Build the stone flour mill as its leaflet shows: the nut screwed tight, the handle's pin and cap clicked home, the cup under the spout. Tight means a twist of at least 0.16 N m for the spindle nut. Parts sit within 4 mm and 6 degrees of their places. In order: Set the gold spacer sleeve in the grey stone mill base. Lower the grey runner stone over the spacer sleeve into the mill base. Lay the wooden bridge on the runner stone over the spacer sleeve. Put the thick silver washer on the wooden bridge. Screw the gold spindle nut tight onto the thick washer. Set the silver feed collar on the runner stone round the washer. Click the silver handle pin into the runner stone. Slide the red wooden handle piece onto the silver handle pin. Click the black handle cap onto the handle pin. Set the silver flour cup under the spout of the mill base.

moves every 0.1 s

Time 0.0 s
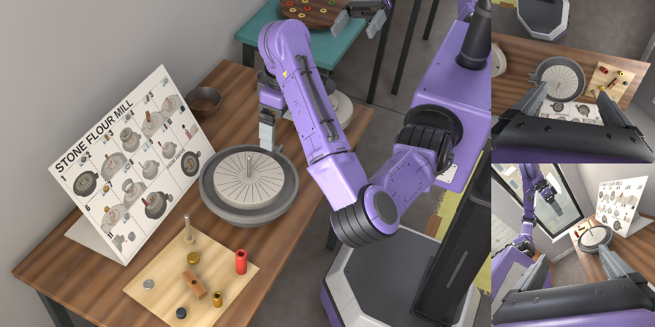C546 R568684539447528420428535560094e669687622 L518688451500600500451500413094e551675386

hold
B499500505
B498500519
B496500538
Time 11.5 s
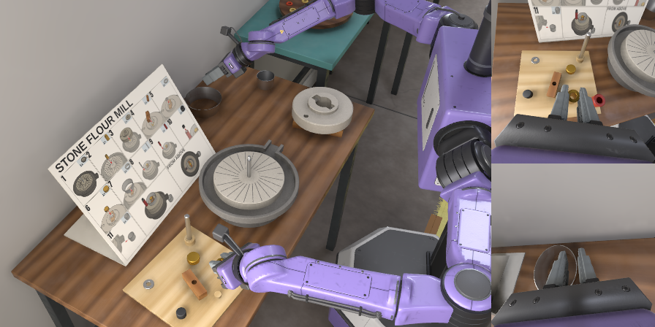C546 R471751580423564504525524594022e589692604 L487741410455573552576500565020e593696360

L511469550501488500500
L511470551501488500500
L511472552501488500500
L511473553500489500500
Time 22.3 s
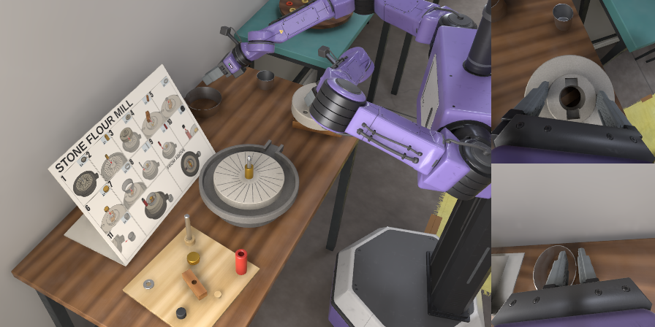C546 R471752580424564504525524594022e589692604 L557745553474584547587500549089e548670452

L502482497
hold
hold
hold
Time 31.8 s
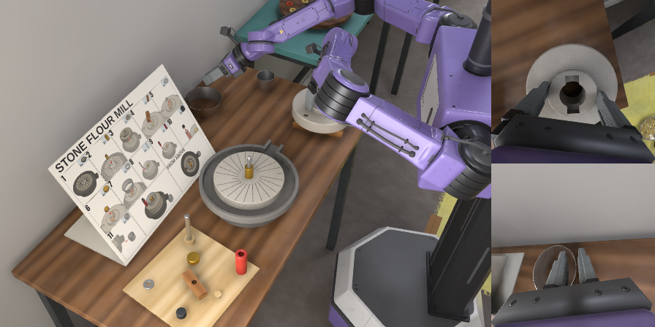C546 R471752580424564504525524594022e589692604 L558750552492599515587500549089e551673463

L502493498
hold
hold
hold
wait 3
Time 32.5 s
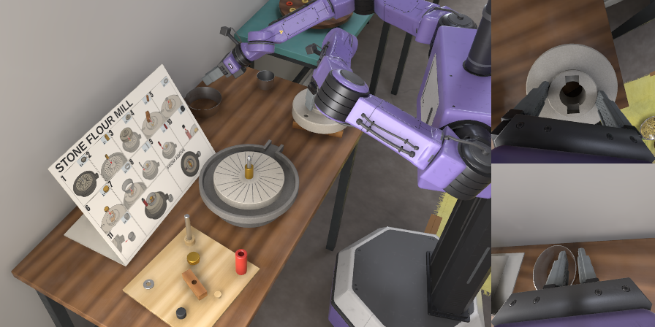C546 R471752580424564504525524594022e589692604 L559750552492599515587500549089e551673463

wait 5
L501486499
L501479499
L501472499
L502470499
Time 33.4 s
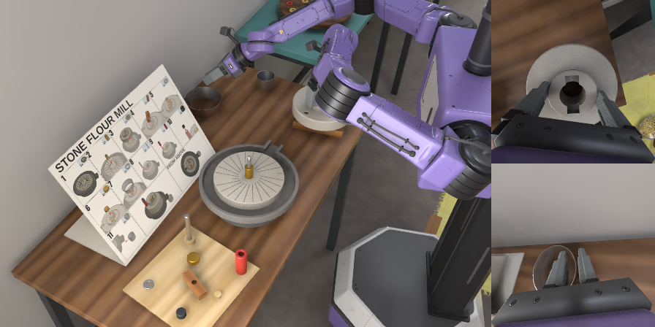C546 R471752580424564504525524594022e589692604 L559746552492599514587500549089e552671463

L502472499
L502477499
L501483499
hold
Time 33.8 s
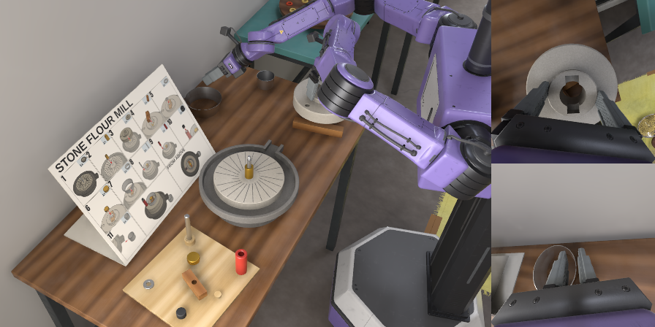C546 R471752580424564504525524594022e589692604 L559740552492599515587500549089e552668462

hold
hold
L499489494
L495486489501499500500
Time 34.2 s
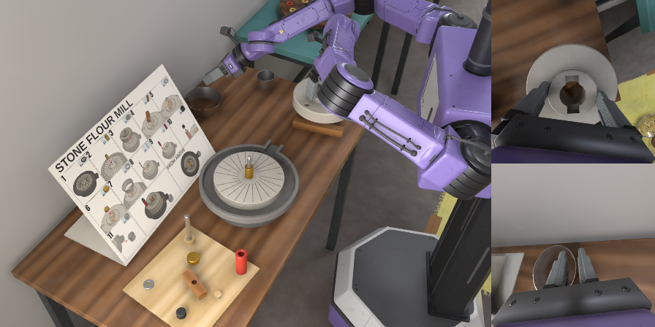C546 R471752580424564504525524594022e589692604 L558739551492599515587500549089e552668462

L491482483
L487480480501498500500
L485479476500498500500
L483477474500497500500
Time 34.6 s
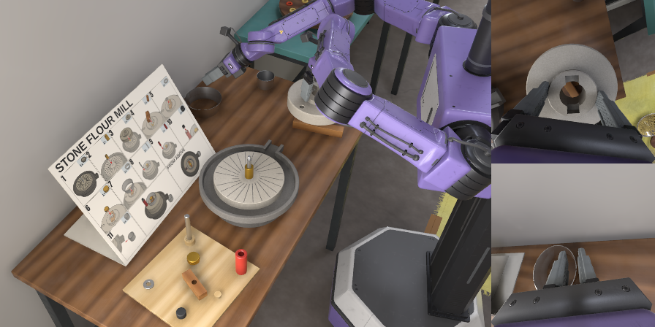C546 R471752580424564504525524594022e589692604 L553735544492599515586499550089e550666454

L483477473500496500500
L482476472500496501500
L482476472500496501500
L482476472500496500500
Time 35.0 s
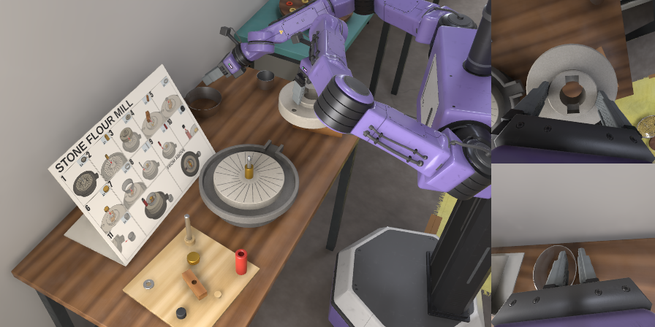C546 R471752580424564504525524594022e589692604 L546729534491599514584500554089e549662444

L482477472500496500500
L482477472500496500500e501491474
L482477472500496500500e502491474
L482477472500496500500e503491474
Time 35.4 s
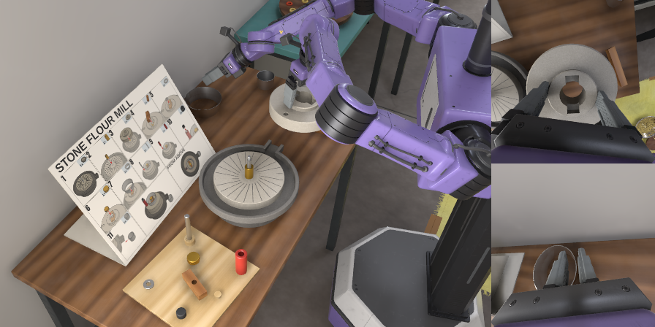C546 R470752580424564504525524594022e589692604 L539724524491599513581500558089e548660435

L482477472500496500500e504492475
L482478472500496500500e505492475
L482478472500496500500e505493476
L482478472501496500500e506493476
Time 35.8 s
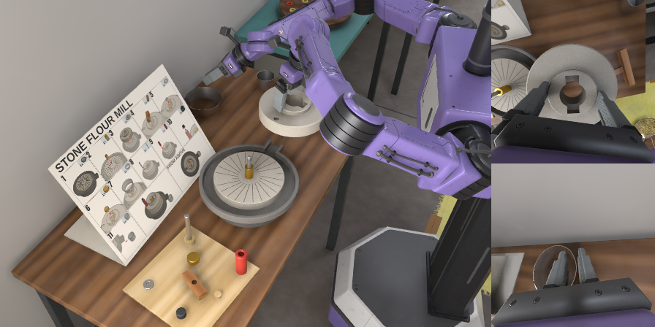C546 R470752580424564504525524594022e589692604 L531719514491599513579500562089e549658425

L482478471500496500500e506494477
L482478471500496500500e507495478
L481479471500496501500e507495479
L482480472500496501500e507496480
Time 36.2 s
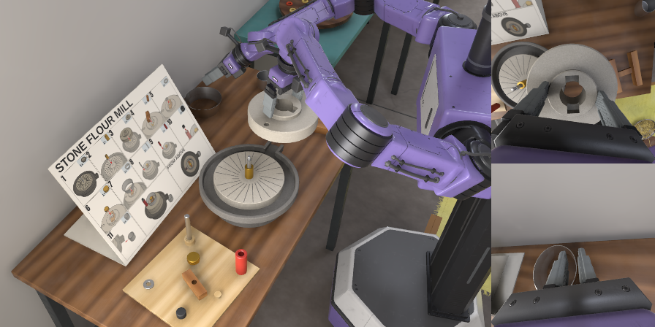C546 R470752580424564504525524594022e589693604 L524714504490599512576500565089e551657417

L482480472500496500500e507496481
L482480472500496500500e507496482
L481481471501496500500e507497482
L481482471501496501500e507498483
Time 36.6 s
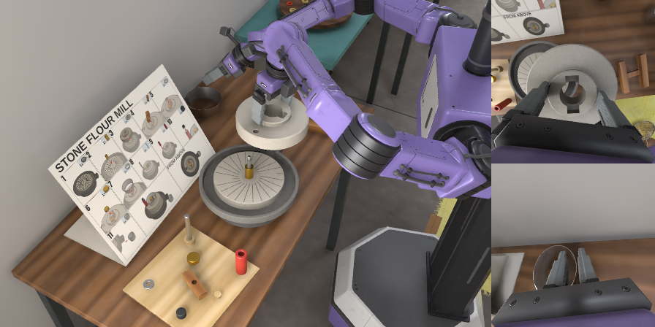C546 R470752580424564504525524594022e589692604 L516710494490599512573499569089e553657410

L481483471500496500500e507499484
L481484471500496500500e507498486
L481488471500496500500e506499487
L482492472500496501500e506501486
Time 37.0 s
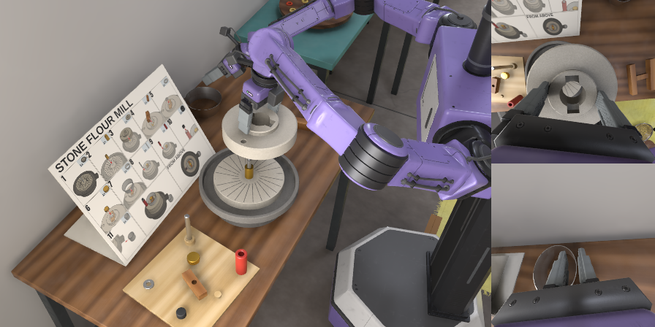C546 R470752580424564504525524594022e589692604 L508708483490599511569499572089e555657404

L485498475e504503488
L488501479500497500500e502504490
L492504485e501505493
L495504490500498500500e500504495
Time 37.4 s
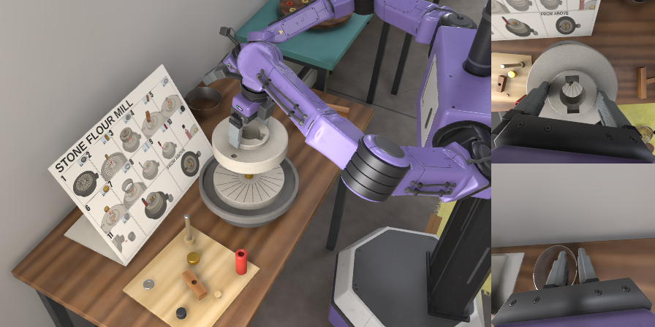C546 R470752580424564504525524594022e589692604 L503711476490599510567499574089e556659400

L499500495e500502498
Le501499499
hold
hold
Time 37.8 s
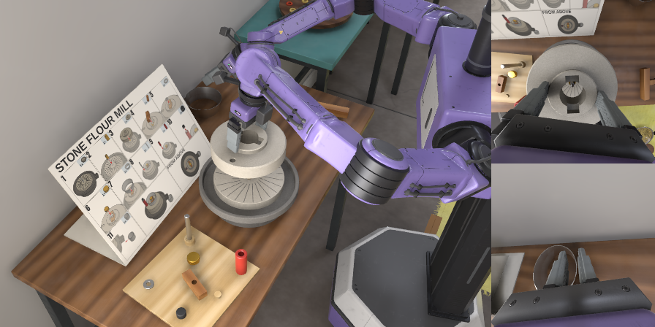C546 R470752580424564504525524594022e589693604 L502713475490599510567499575089e556661400

L503491500
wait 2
L504491501
hold
L504490501
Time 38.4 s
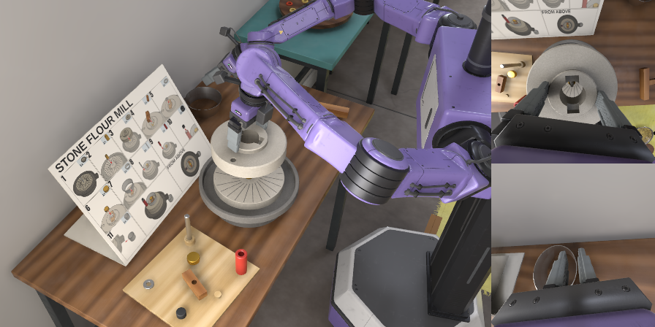C546 R470752580424564504525524594022e589693604 L502713475490599510567499575089e556661400

hold
hold
hold
L503497500
L503502500
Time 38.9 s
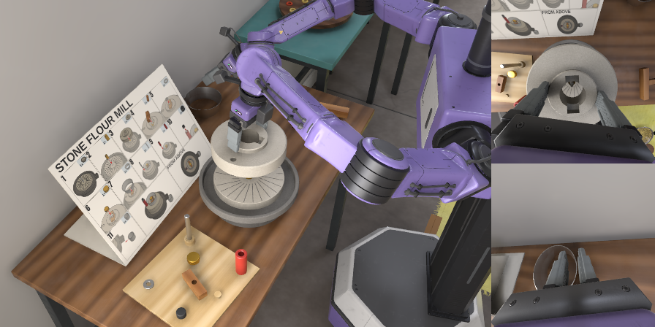C546 R470752580424564504525524594022e589692604 L502713475489599510567499575089e556661400

L502508500
L502510499
L502511500
L503511500
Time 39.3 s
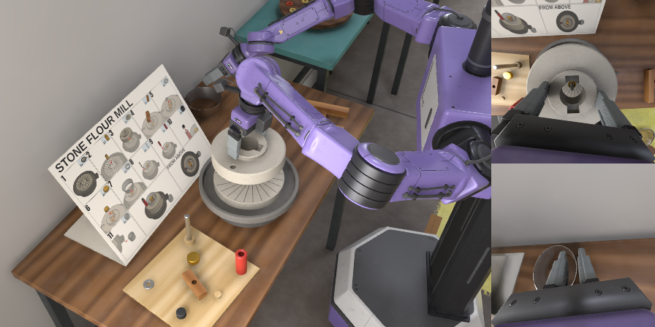C546 R470752580424564504525524594022e589693604 L502720475490599510567499575089e554663399

L503510500
L504511500
L504511500
L503511500
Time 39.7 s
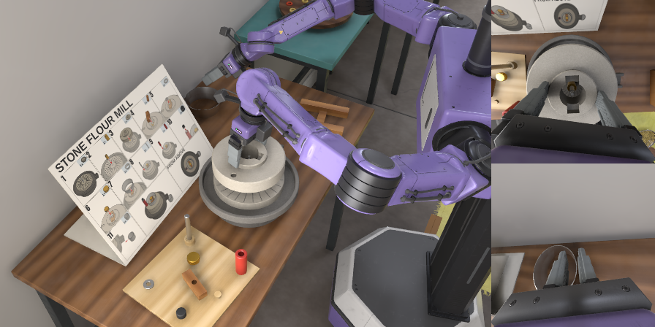C546 R470752580424564504525524594022e589693604 L502727475489599510567499575089e553666398

L502509499
L503507499
hold
L504495500
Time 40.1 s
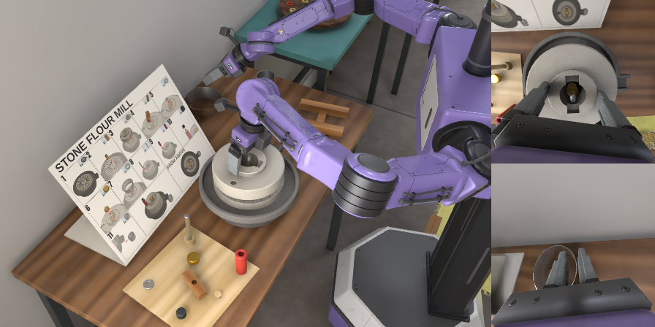C546 R470752580424564504525524594022e589693604 L502733475490599510567499575089e552668398

hold
hold
hold
L503495499
L504498499
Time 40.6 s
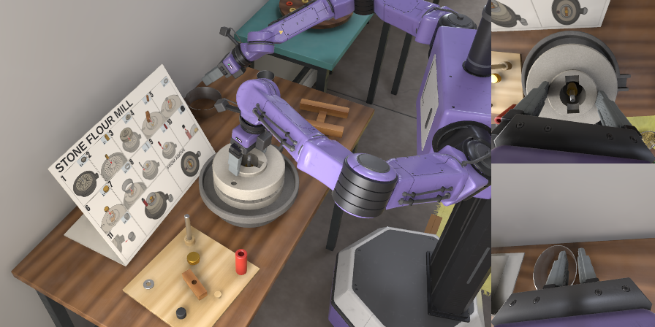C546 R470752580424564504525524594022e589692604 L502733475489599510567499575089e552668398

L504500498
L503499499
hold
L503495500499500500500
